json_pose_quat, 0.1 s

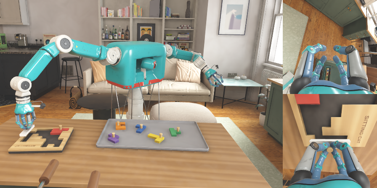R 99 -825 74, -2 1 -100, 7 -100 -1, 7, tips 0 -10 122, 10 0 122, 0 10 123, -10 0 123. L 498 372 178, 75 16 -65, 60 27 76, 30, tips 0 22 123, 22 0 123, 0 -21 123, -21 0 123. Base. Camera 1205 -1142 533, -68 68 -27, 71 71 2
{"right": {"position": [0.099, -0.825, 0.074], "rotation": [0.004, -0.999, -0.036, 0.008], "gripper": 0.007, "thumb": [0.000, -0.010, 0.122], "index": [0.010, 0.000, 0.122], "middle": [0.000, 0.010, 0.123], "ring": [-0.010, 0.000, 0.123]}, "left": {"position": [0.498, 0.372, 0.178], "rotation": [0.286, 0.521, 0.743, 0.308], "gripper": 0.030, "thumb": [0.000, 0.022, 0.123], "index": [0.022, 0.000, 0.123], "middle": [0.000, -0.021, 0.123], "ring": [-0.021, 0.000, 0.123]}, "base": [0.000, 0.000, 0.000]}

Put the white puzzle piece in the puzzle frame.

{"right": {"position": [0.100, -0.825, 0.068], "rotation": [0.007, -0.999, -0.036, 0.007], "gripper": 0.000, "thumb": [0.000, 0.004, 0.113], "index": [-0.011, -0.001, 0.109], "middle": [0.000, -0.012, 0.108], "ring": [0.013, -0.001, 0.107]}, "left": {"position": [0.498, 0.371, 0.178]}}
